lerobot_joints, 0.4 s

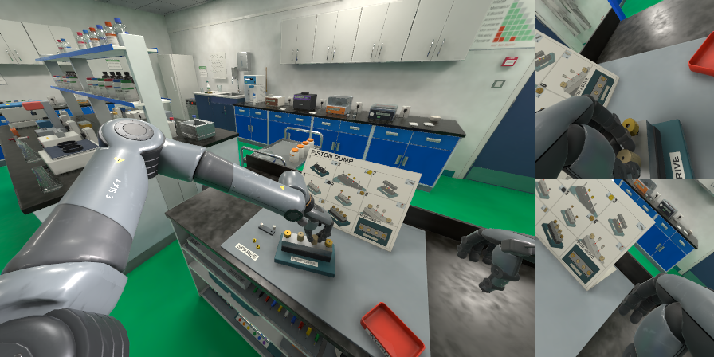R joints 51 103 -43 116 -95 59 -143, 514 -282 225, 0 0 -100, 100 0 0, 57, tips 17 10 124, 27 83 125, 6 84 125, -16 84 121. L joints 101 62 -108 114 91 -30 17, 561 52 114, -4 6 -100, -56 83 7, 12, tips 18 -32 123, 25 -59 124, 6 -61 124, -14 -43 56. Torso joints 607. Base. Camera 131 35 585, 78 34 -52, 40 -92 0
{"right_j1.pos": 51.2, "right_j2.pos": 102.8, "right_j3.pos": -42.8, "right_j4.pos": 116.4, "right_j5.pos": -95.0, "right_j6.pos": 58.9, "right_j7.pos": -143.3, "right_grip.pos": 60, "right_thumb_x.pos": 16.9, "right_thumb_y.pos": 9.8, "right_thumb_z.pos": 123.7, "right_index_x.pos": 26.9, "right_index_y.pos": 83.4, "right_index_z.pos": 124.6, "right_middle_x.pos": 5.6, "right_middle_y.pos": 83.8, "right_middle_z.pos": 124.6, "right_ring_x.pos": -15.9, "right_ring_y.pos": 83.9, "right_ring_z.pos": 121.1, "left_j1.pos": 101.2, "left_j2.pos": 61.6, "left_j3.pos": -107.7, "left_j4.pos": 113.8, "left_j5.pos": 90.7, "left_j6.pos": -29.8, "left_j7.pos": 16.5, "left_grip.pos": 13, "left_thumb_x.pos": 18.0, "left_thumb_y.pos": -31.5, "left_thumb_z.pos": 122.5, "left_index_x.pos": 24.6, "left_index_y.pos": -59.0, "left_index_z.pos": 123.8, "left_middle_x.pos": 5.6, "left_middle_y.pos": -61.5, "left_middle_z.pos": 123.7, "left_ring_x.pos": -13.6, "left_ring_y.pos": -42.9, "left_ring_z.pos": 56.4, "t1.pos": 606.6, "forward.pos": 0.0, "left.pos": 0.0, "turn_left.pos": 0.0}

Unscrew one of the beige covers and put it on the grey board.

{"right_j1.pos": 51.3, "right_j2.pos": 102.7, "right_j3.pos": -42.8, "right_j4.pos": 116.3, "right_j5.pos": -95.0, "right_j6.pos": 59.1, "right_j7.pos": -143.3, "right_grip.pos": 60, "right_thumb_x.pos": 17.0, "right_thumb_y.pos": 9.6, "right_thumb_z.pos": 123.7, "right_index_x.pos": 27.0, "right_index_y.pos": 83.7, "right_index_z.pos": 124.6, "right_middle_x.pos": 5.6, "right_middle_y.pos": 83.4, "right_middle_z.pos": 124.6, "right_ring_x.pos": -16.0, "right_ring_y.pos": 83.5, "right_ring_z.pos": 121.1, "left_j1.pos": 93.9, "left_j2.pos": 61.1, "left_j3.pos": -102.4, "left_j4.pos": 119.6, "left_j5.pos": 57.0, "left_j6.pos": -50.4, "left_j7.pos": 77.3, "left_grip.pos": 0, "left_thumb_x.pos": 19.0, "left_thumb_y.pos": -48.3, "left_thumb_z.pos": 116.7, "left_index_x.pos": 24.6, "left_index_y.pos": -52.5, "left_index_z.pos": 121.6, "left_middle_x.pos": 5.6, "left_middle_y.pos": -50.1, "left_middle_z.pos": 118.7, "left_ring_x.pos": -13.6, "left_ring_y.pos": -42.9, "left_ring_z.pos": 56.7, "t1.pos": 605.7, "forward.pos": 0.0, "left.pos": 0.0, "turn_left.pos": 0.0}
